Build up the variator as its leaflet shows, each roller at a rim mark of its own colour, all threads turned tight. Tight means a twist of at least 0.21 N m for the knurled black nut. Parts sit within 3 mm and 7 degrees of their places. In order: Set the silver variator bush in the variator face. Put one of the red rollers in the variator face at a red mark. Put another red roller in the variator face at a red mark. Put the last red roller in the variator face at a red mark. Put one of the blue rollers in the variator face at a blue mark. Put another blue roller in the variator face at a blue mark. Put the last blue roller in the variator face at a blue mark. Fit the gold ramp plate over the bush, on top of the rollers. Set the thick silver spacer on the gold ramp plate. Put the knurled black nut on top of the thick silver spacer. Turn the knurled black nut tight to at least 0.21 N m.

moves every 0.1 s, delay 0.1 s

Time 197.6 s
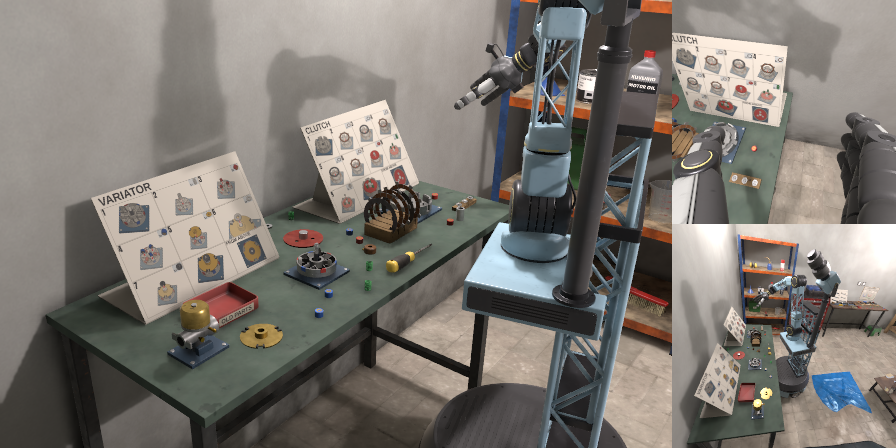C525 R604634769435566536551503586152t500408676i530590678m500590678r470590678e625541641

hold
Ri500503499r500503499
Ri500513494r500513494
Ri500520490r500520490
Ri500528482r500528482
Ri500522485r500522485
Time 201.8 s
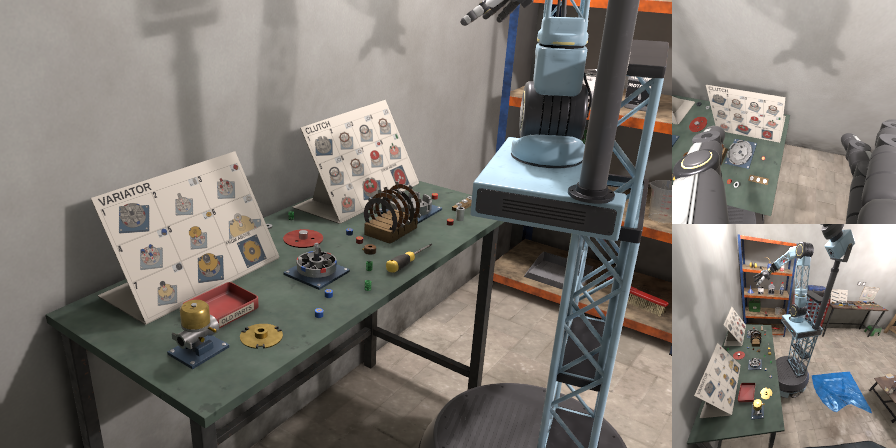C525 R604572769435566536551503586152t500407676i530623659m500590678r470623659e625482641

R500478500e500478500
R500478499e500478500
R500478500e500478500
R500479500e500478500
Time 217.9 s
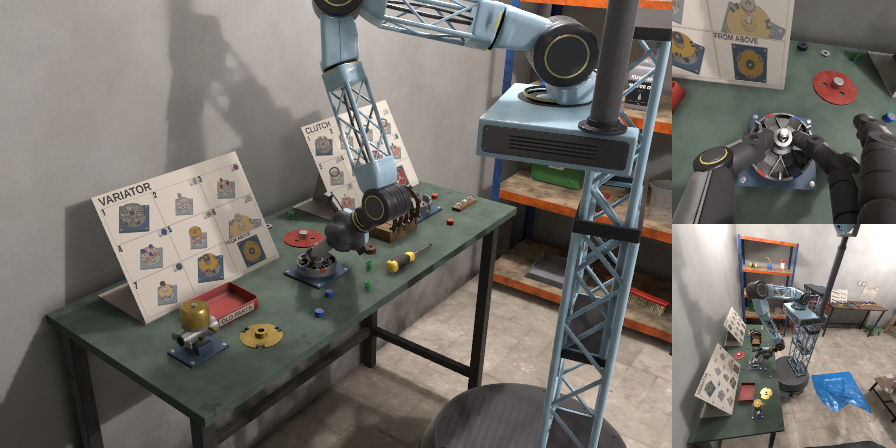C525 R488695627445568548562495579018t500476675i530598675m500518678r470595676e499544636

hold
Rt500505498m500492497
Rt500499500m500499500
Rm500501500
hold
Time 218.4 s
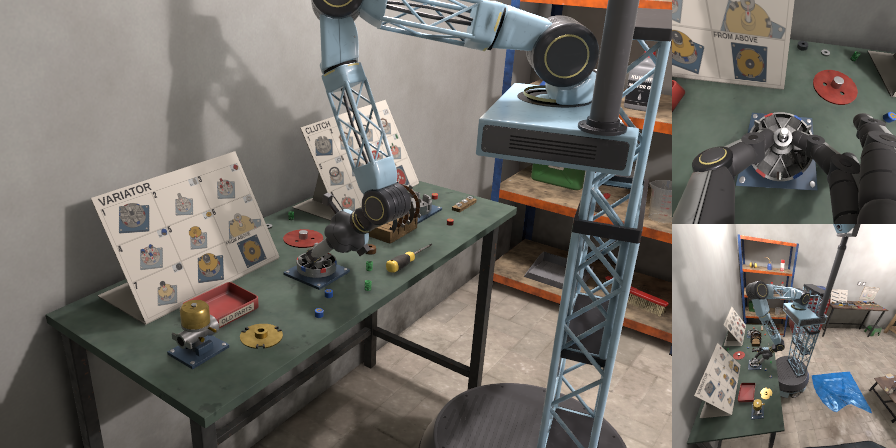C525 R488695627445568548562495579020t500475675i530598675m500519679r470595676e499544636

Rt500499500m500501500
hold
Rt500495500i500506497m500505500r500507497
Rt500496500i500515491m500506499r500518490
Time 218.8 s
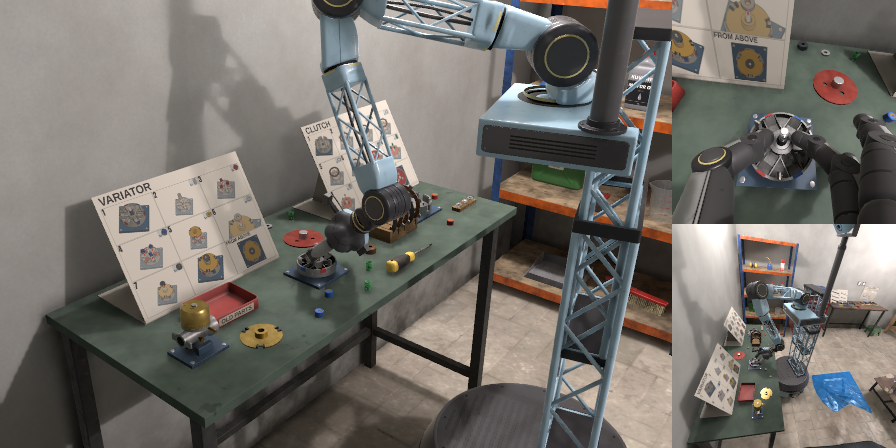C525 R488695627445568548562495579022t500474676i530599675m500520679r470595676e499544636

Rt500498500i500520487r500520489
Ri500517488m500503500r500519488
Ri500510492r500514490
Ri500506494r500509493
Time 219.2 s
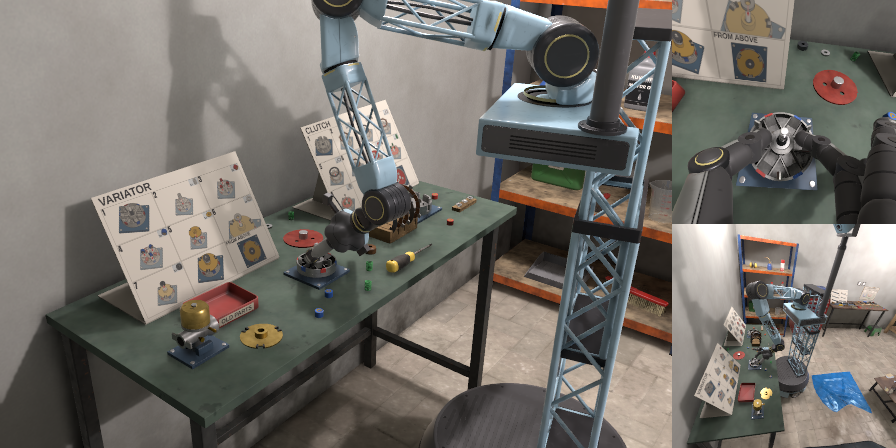C525 R488695627445568548562495579031t500471676i530619662m500525678r470617663e499544636

Ri500505496
Ri500505496r500503497
hold
R500499500i500504496
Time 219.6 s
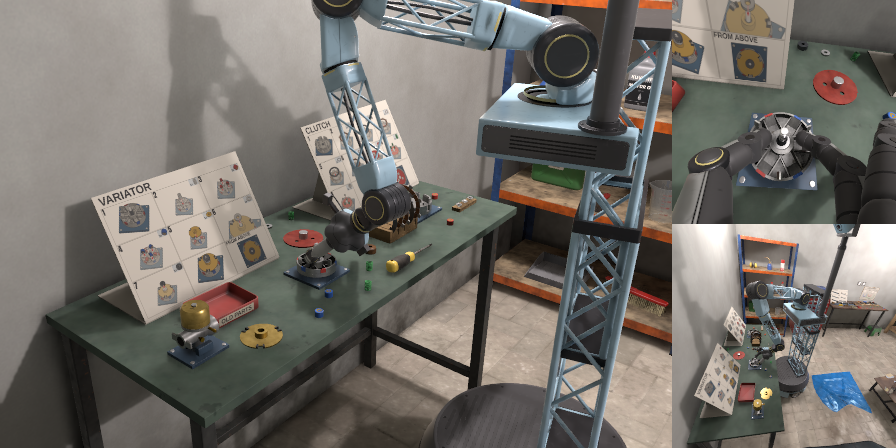C525 R488695627445568548562495579031t500471676i530622660m500526678r470624658e499544636

R502492499499501500500
R505483497499503500500
R513476492497510500500
R522474488496518499500
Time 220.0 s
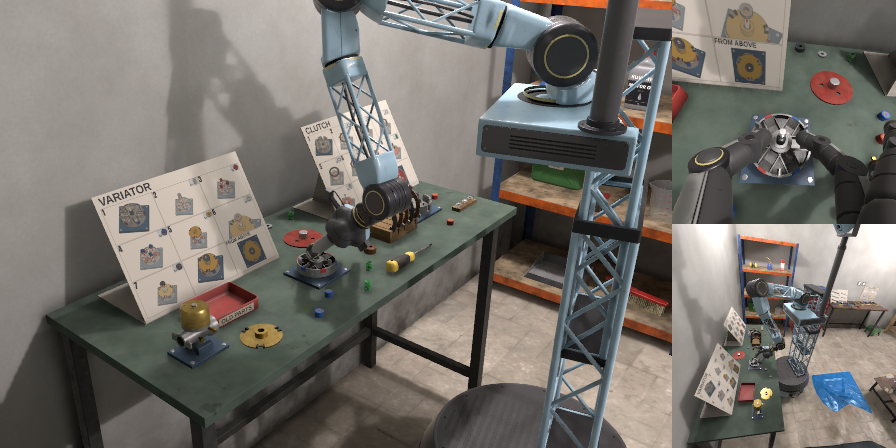C525 R489691626446569549564496577031t500471676i530624657m500526678r470625657e500541636

R534476490494526500500
R544481496492531501500
R550486507492534502500
R550489517493534503500
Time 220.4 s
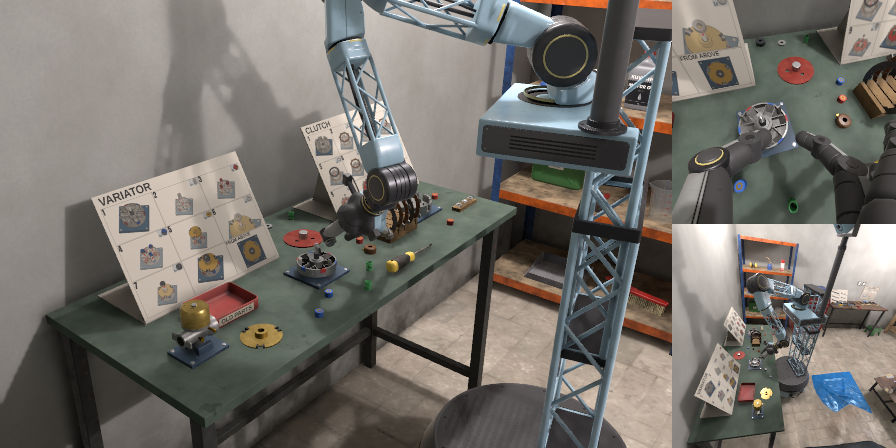C525 R504682623465574558587503549031t500471676i530625657m500526678r470625657e502534639

R550491524494533503500
R550493527495532504500e508500540
R550495530496532504500
R550497532497532504500
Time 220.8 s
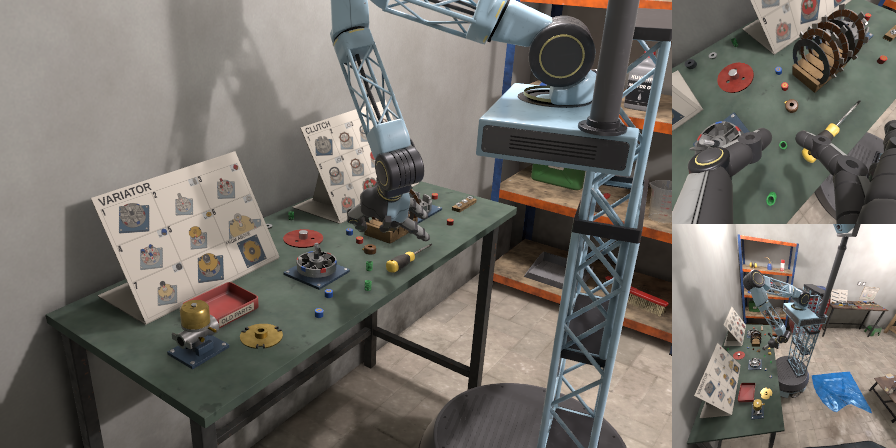C525 R525679633488578562599511506031t500471676i530625657m500526678r470625657e505533652

R549497533498532505500
R549499533499532505500e515502546
R548501535500532504500e519505551
R547503536500531504500
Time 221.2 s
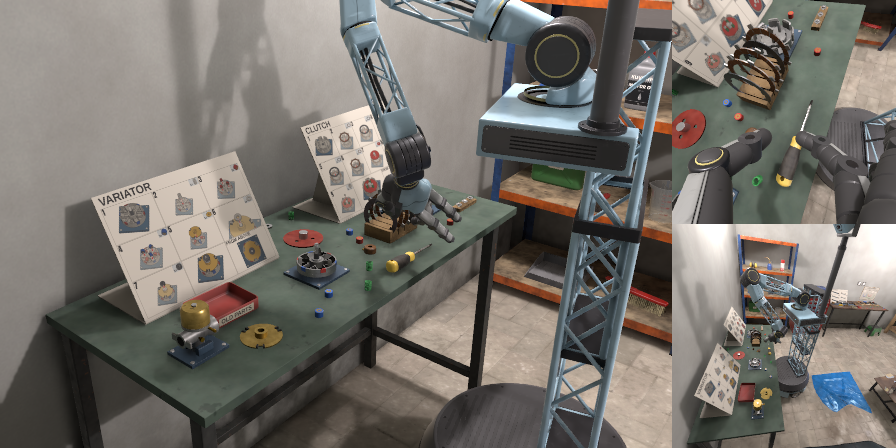C525 R545678646509579560591518462031t500471676i530625657m500526678r470625657e510533669

R544504539500531504500
R543506540500530504500
R539510543500528503500e540501561
R537513545499526502500e542497554
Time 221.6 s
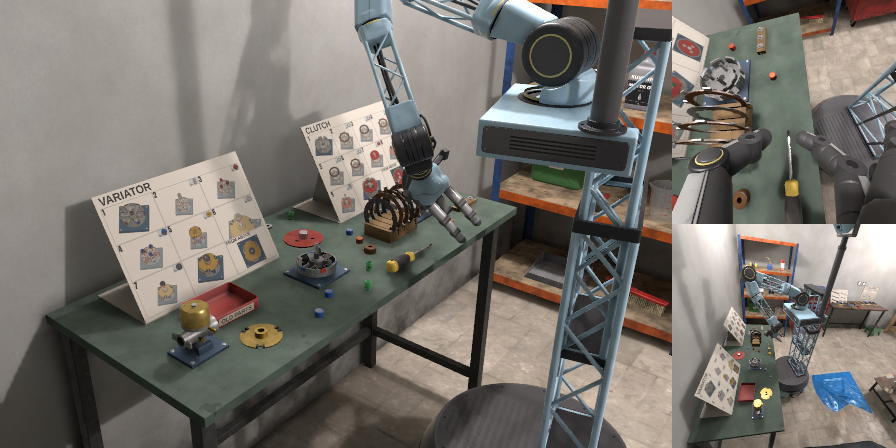C525 R563680661529581552566523428031t500471676i530625657m500526678r470625657e521533691

R533516550498522502500e546492550
R530518553496515502500
R526519553493501501500
R521519551491487500500
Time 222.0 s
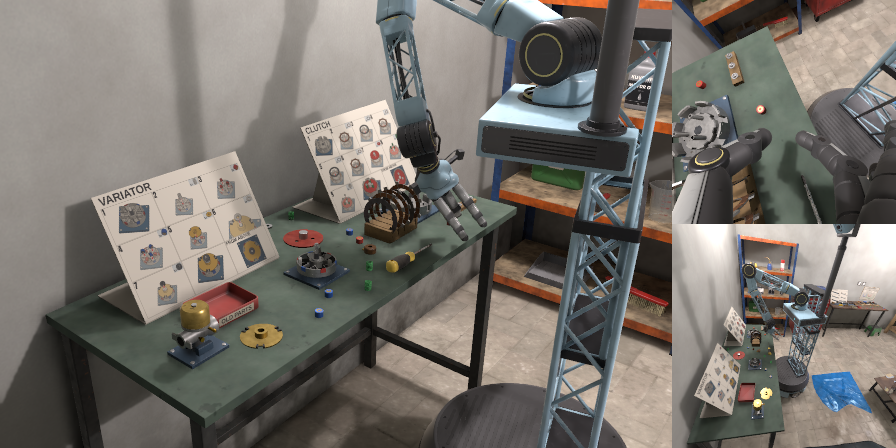C525 R577687681539583539544520413031t500471676i530625657m500526678r470625657e540532712

R514516541490472498500
R508513531490462497500
R504511521491460497500
R501511514493465497500
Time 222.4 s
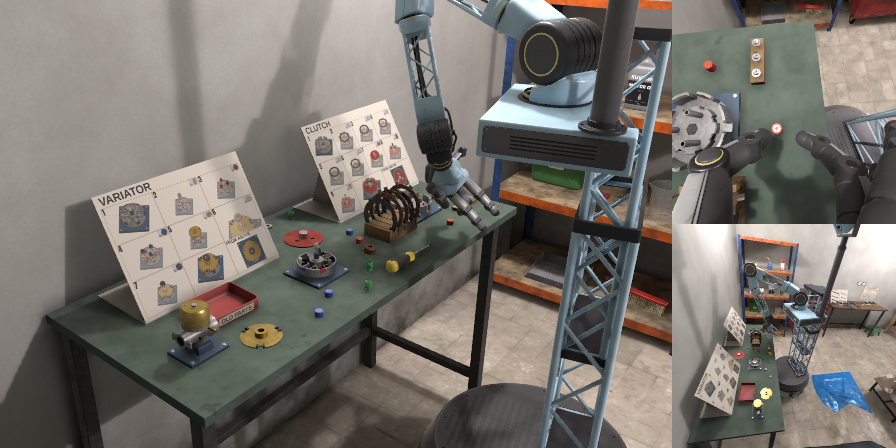C525 R582694697526588540576507435031t500471676i530625657m500526678r470625657e551531721

R500512508495474497500
R499513505497482498500
R500509502499491499500
hold
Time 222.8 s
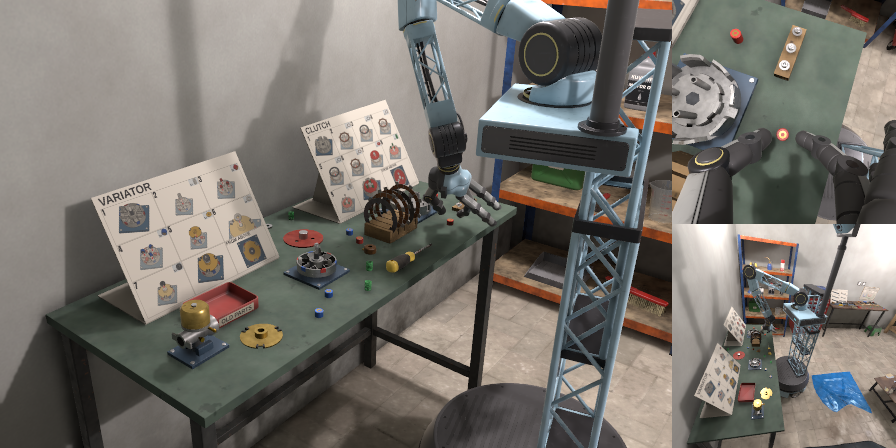C525 R582699700516590541593501463031t500471676i530625657m500526678r470625657e551534722

R500500500
R499500500500500501500
hold
hold
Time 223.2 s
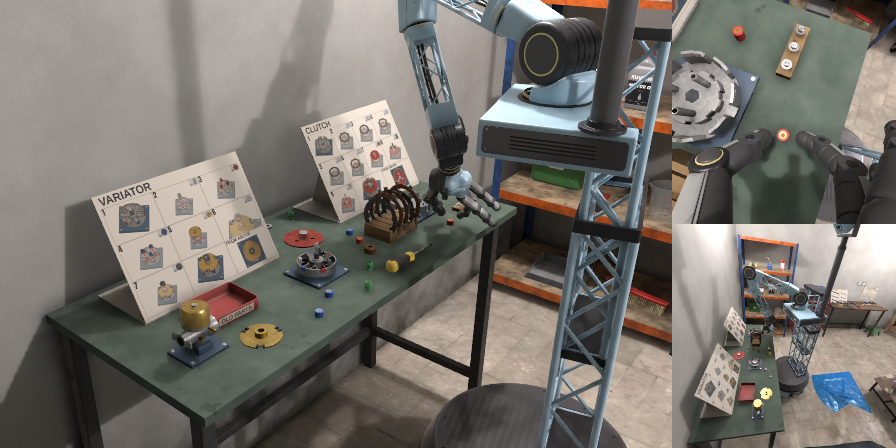C525 R582699701515590541593501464031t500471676i530625657m500526678r470625657e551536723

hold
R500501500
R500503500
R500505500
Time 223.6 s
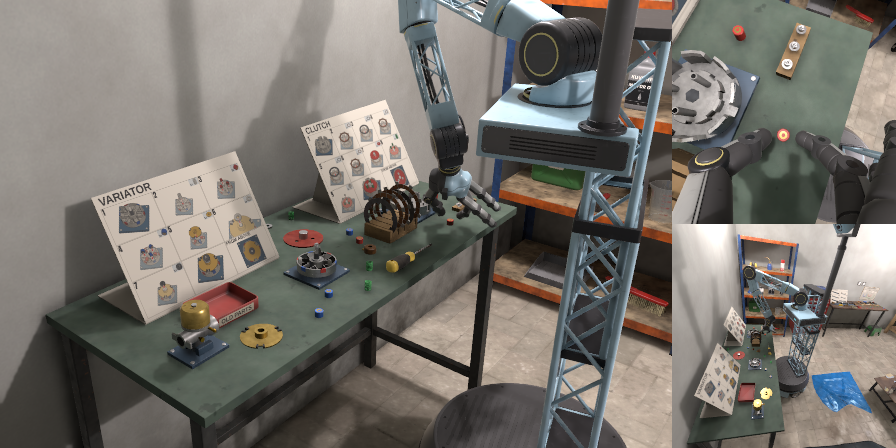C525 R582700701515590541593501464031t500471676i530625657m500526678r470625657e551536723

R500506500
R501506500
R501506500
R500506500
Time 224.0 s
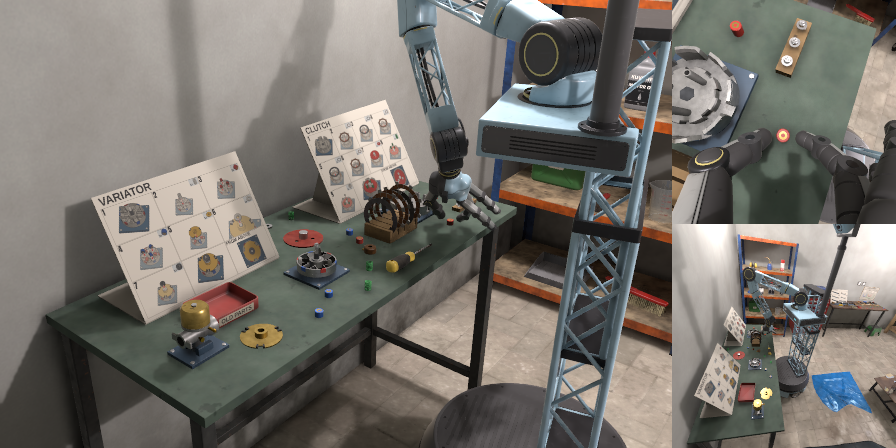C525 R582702700515590541593501464031t500471676i530625657m500526678r470625657e551539724

R499506500
R500505500
R500503500
R500502500
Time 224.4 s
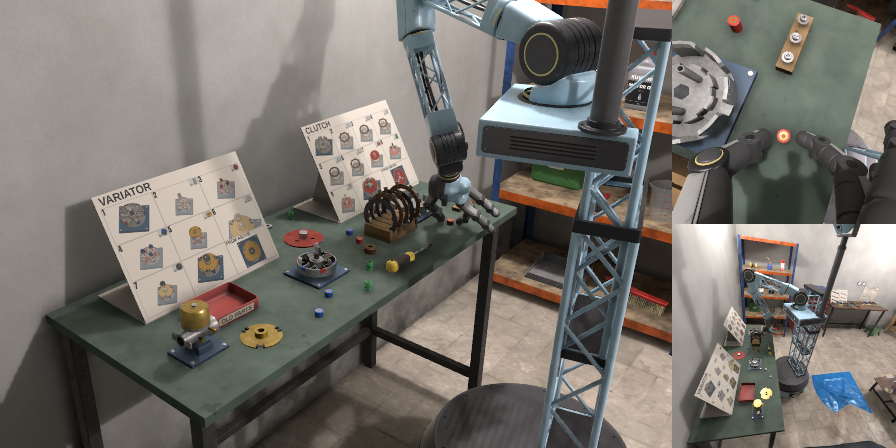C525 R582704701515590541593501464031t500471676i530625657m500526678r470625657e551541724

R500502500
R500502500
R500500500
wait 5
Rt500501500m500498500
Rt500505500m500495500
Rt500508500m500491500
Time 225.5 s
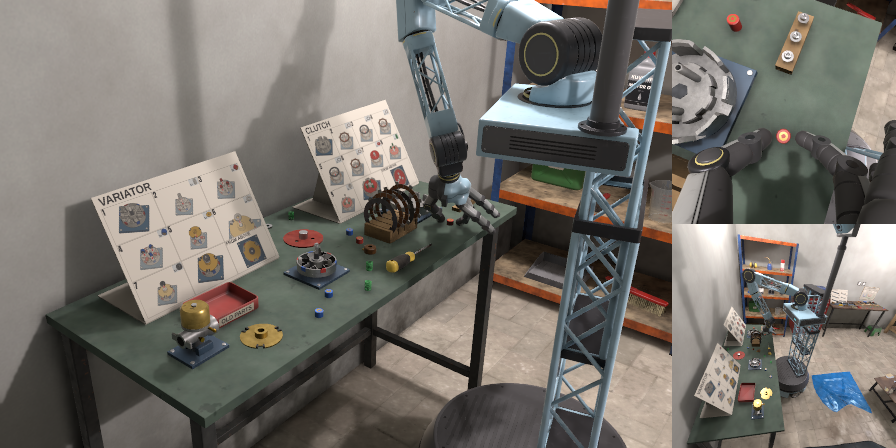C525 R582705701515590541593501464031t500472676i530625657m500526678r470625657e550542725

Rt500511500m500495500
Rt500504500m500495500
Rt500504500m500495500
Rt500501499i500499501m500495498r500499501
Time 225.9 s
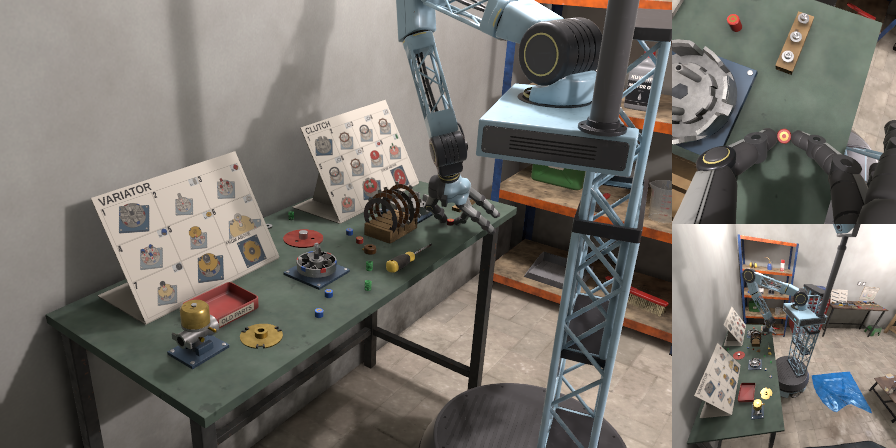C525 R582705701514590541593501464017t500479676i530625657m500519679r470625657e550542725

Rt500504498i500494505m500492496r500493506
R500500500i500493506
R500498500t500504499i500492506m500495498r500492506
R500494500t500503499i500492506m500496499r500492506
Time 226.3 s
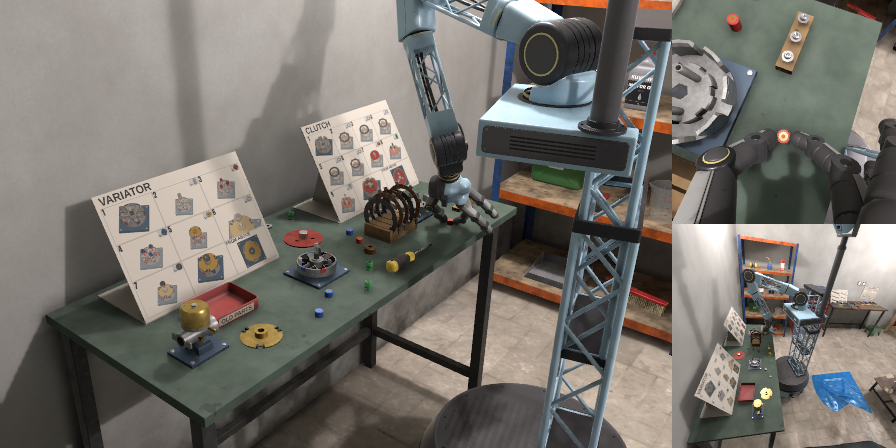C525 R582705701515590541593501464015t500479675i530619661m500517677r470619662e551542725

R499488503498500500500i500493505r500493505
R497482506496499499500i500495504r500494504
R494476513492496500500i500496503r500497502e527451499
R490473517488493500500e536441497
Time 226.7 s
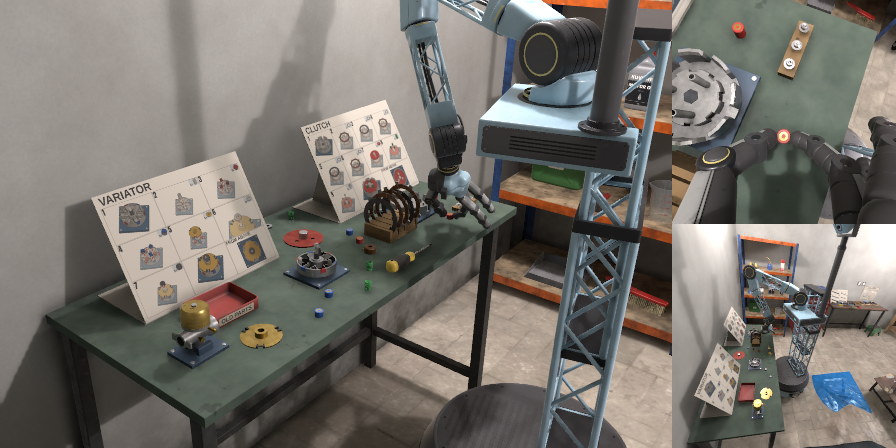C525 R581699702515591538594500465016t500479676i530612667m500518678r470611667e553535724

R488471519485488501500e536435490
R485469517483481501500e529436479
R483468513483475501500t500504499m500495499r500499501
R482467505484468501500i500498501m500494499r500498501
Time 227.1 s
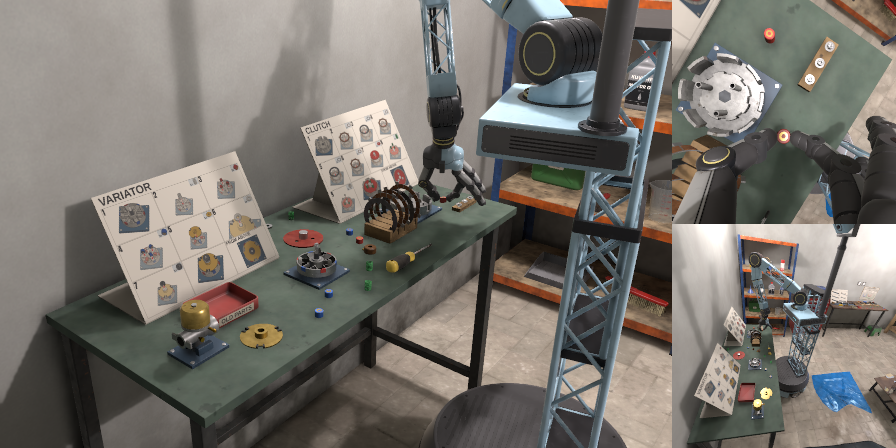C525 R577689708509597524598495481016t500479676i530610668m500518678r470610668e565511719

R482467497485462501500t500505498i500496502m500493498r500496503
R482468490487458501500i500494503m500492498r500495503
R483471486490457500500i500494503r500494503
R483475482492456500500t500505499i500495503
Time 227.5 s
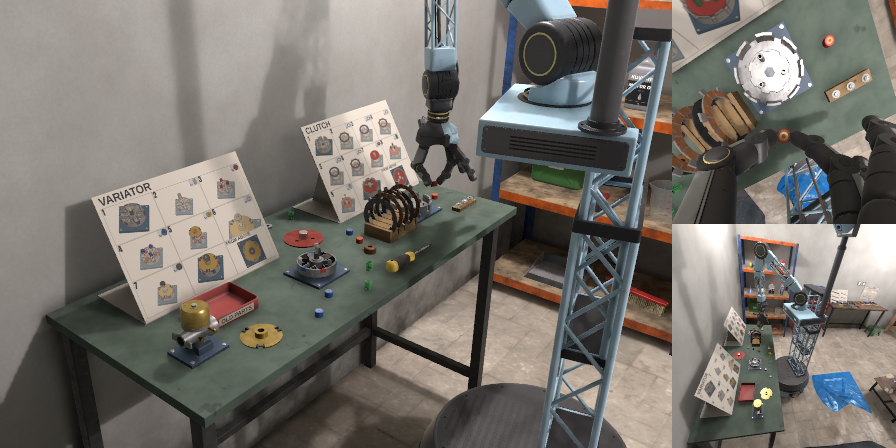C525 R569675706500600505592498539015t500479675i530606670m500518678r470606671e570492707

R482477479494456500500r500496502
R480479478496456500500
R479481477497456499500i500498501r500498501
R477484476498456499500
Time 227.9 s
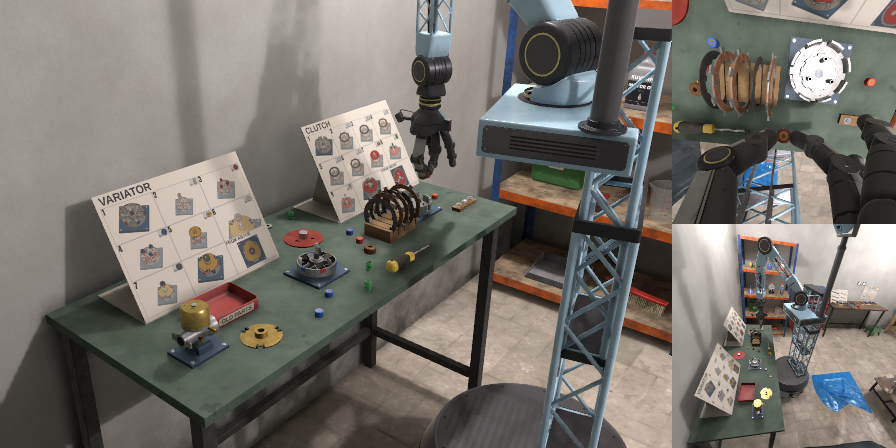C525 R561666698500600498552502585015t500479676i530602673m500518678r470602673e568482695

R475486476499457500500
R474489476501457502500
R472492476502457502500
R469495477503457503500
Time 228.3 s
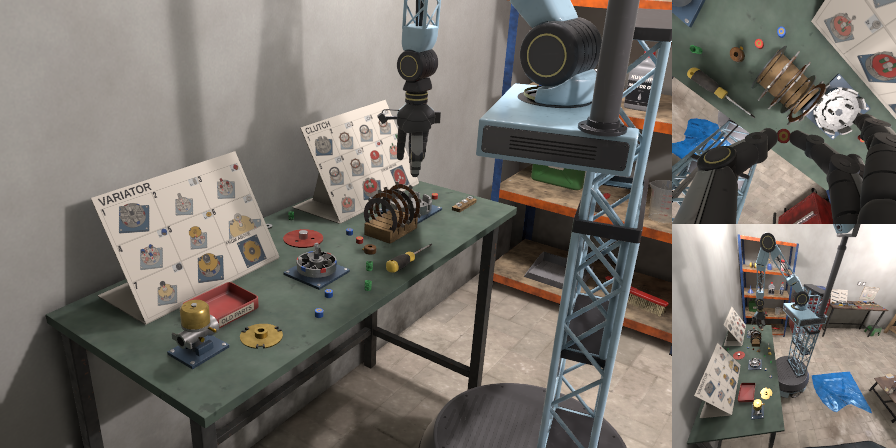C525 R551660688501600499493501600015t500479676i530601673m500518678r470600673e562477682

R466498478503458504500
R466501478503458506500
R466503479504459507500
R465505480504459508500
